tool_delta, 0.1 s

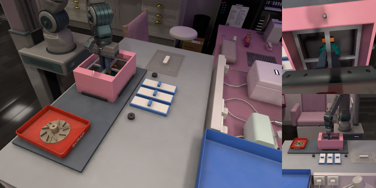R -131 443 672, -1 100 0, -93 -1 36, 11. Base. Camera 1399, 3 65 76, 100 -5 0

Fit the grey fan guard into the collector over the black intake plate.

R500500501500500500517 B500500500
